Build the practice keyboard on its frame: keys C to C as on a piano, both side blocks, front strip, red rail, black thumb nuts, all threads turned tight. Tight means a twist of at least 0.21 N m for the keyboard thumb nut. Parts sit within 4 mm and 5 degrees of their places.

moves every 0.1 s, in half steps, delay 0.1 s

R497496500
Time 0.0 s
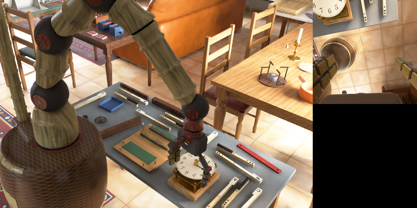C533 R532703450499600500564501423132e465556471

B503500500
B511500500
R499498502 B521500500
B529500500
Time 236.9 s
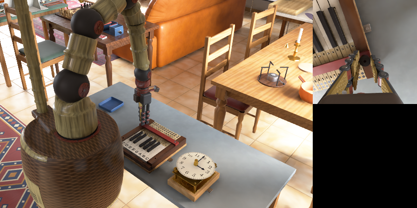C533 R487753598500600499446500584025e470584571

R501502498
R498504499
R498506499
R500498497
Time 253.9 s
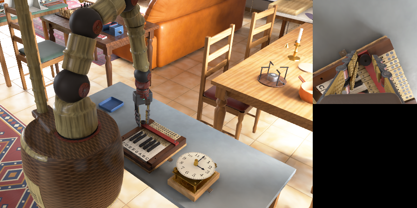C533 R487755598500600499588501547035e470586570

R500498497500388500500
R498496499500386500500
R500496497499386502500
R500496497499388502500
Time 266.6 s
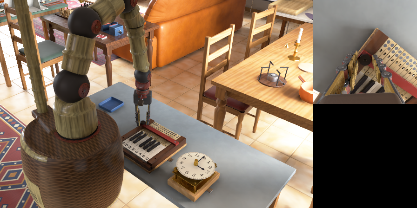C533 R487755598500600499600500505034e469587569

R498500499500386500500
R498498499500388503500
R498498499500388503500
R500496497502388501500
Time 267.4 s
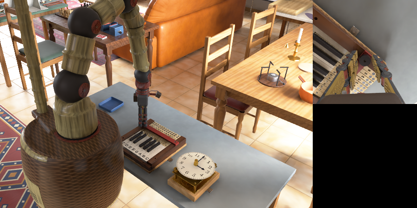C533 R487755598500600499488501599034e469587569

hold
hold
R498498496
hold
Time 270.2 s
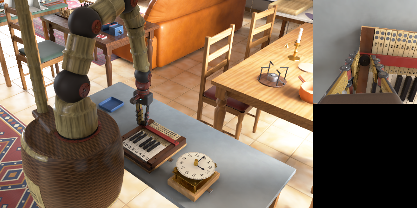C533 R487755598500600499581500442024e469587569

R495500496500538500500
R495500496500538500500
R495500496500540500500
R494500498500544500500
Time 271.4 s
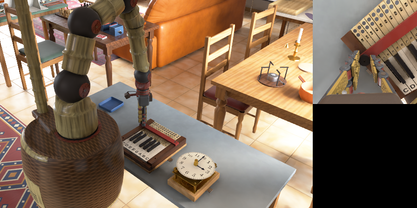C533 R487755598500600499518499402025e469587569

R496500499500520500500
R496500499500530500500
R496500499500542500500
R496500499500548500500
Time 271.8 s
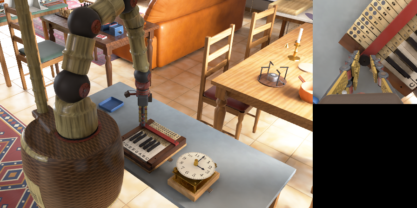C533 R487755598500600499500499400025e469587569

R496500499499548502500
R496500499499538502500
R496500499500526500500
R496500499500520500500
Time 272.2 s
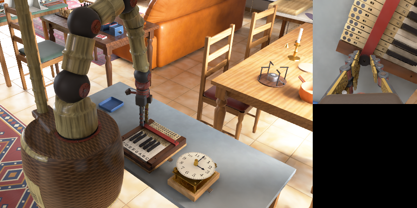C533 R487755598500600499472499404025e469587569

R497500498500518500500
R498500499500518500500
R498500499502520501500
R498500499502530501500
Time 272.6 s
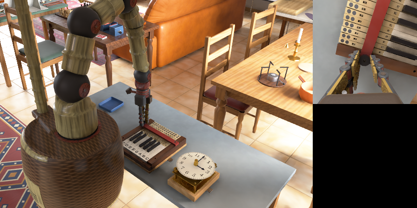C533 R487755598500600499460499408025e468587569

R497500500500542500500
R497500500500548500500
R498500499502550501500
R498500499502550501500
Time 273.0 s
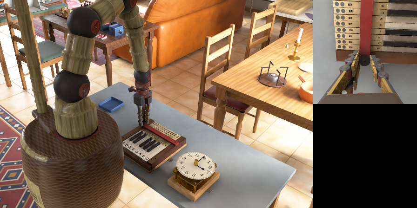C533 R487755598500600499436499423024e468587569

R498500499500548500500
R498500499500538500500
R498500499500526500500
R498500499500520500500
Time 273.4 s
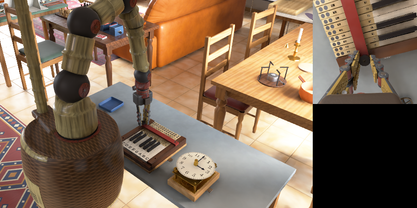C533 R487755598500600499417499444025e469587569

R498500499500520500500
R500496497500496500500
hold
hold
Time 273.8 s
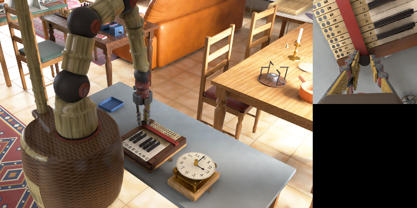C533 R487755598500600499415499447025e468587569

hold
hold
R500496497500514500500
R500496497500528500500
R500496497500536500500
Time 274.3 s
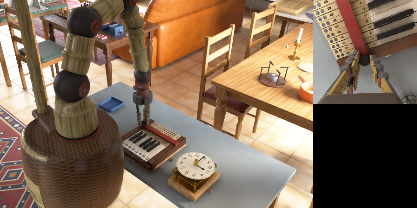C533 R487755598500600499413499451024e468587569

R500496497500536500500
R500496497500526500500
R500496497500512500510
hold
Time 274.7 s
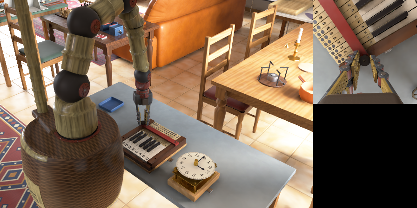C533 R487755598500600499405499469025e469587569

hold
hold
hold
hold
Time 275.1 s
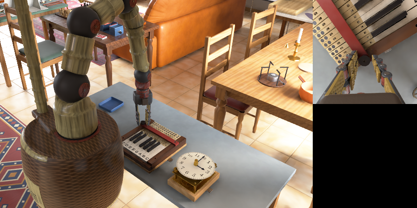C533 R487755598500600499405499470035e468587569

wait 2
R497474498
R489452502
R456446515501496498500
R418458526500490500507
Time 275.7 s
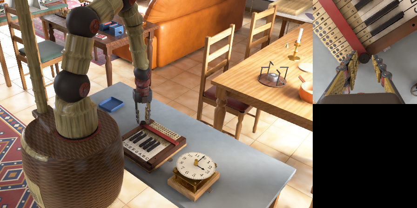C533 R486750599500600499405500470035e467583567

R394470539500474500500
R386482543500456500500
R382490542500444503500
R382494542500436503500
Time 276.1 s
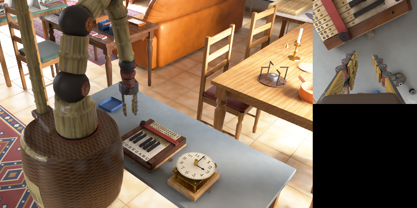C533 R466744606502600499412501453039e452578569

R382498542500430503500
R382504542500426503500
R381510543500428503500
R382514542500430503500
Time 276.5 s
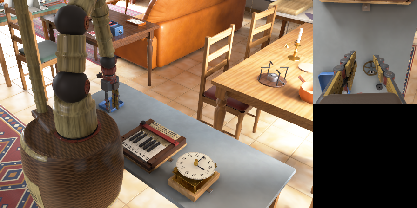C533 R442744615502600499444500417042e436579574

R382518542502436504500
R386524540502444504500
R393526537502458501500
R405526534502472501500
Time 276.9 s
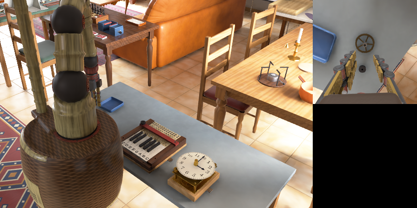C533 R418749624501600499487500401042e421584580

R432530524
R462530511502496504500
R486520502
hold
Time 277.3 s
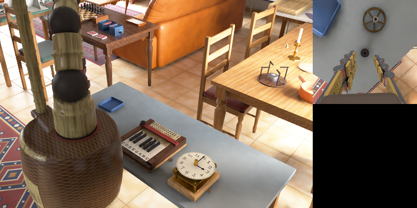C533 R403755629501600500499500400042e411591584

hold
hold
R501514498500500500500
R504532498
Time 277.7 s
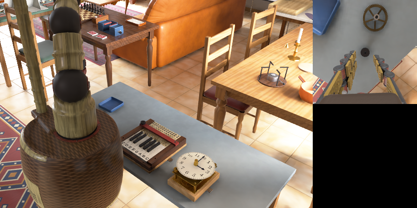C533 R403756629500600500499500400042e411592585

R504546495
R502546497
R501538496
R500526497
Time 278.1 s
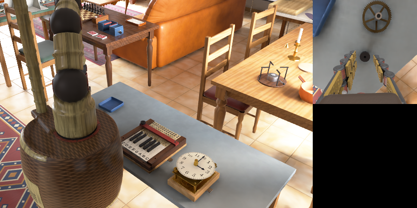C533 R403765629500600500499500400042e411599589

R500512497
R500502497
hold
R501496496500500500460
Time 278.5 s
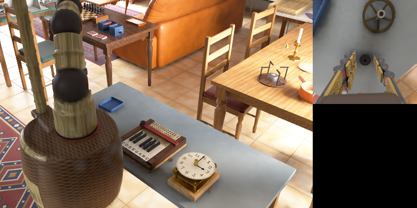C533 R403769629500600500499500400042e410603590

R501496498500500500460
R500496497500500500460
hold
R500496497500500500463
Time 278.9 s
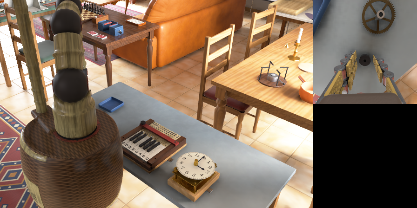C533 R403769629500600500499500400037e410603590

hold
hold
hold
hold
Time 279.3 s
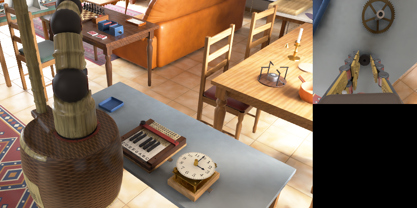C533 R403769629500600500499500400026e410603590

hold
hold
hold
R500472497
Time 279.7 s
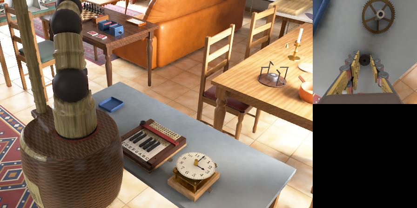C533 R403769629500600500499500400025e410603590

R504444495
R521420488
R543416472500498500500
R570428460500496500500
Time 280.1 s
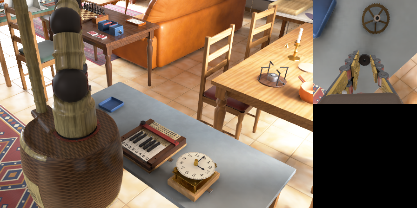C533 R405760628500600500499500400025e412594586

R588448448498492499500
R599466444498484499500
R602474443498476499500
R601476441498470499500
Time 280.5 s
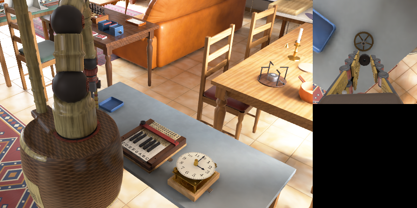C533 R422748619499600501506501400025e424582577

R601476441500466497500
R602478439500462497500
R602480439500460497500
R604484440500460497500
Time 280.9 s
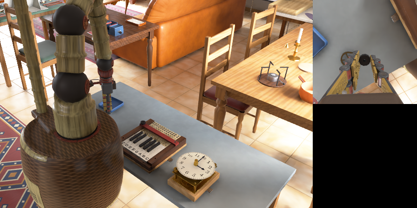C533 R443744607499600501529501404025e438576570

R606486441497458498500
R606490441497456498500
R604492440500456497500
R604496437500456497500
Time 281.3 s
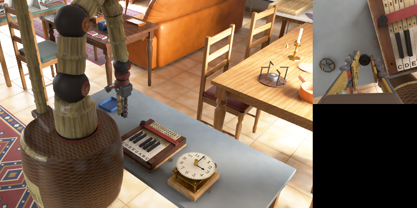C533 R465741596499600500557501418025e452573562

R605496439498456496500
R605500439498458496500
R605504439498460496500
R605508439498462499500
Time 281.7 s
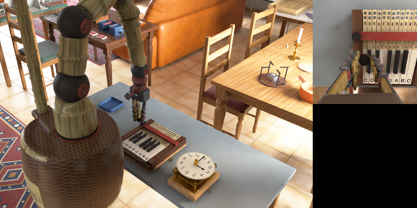C533 R486741584499600501579501439025e466573554

R605508439498464499500
R605508439497468498500
R604508440498474496500
R599512444500482497500
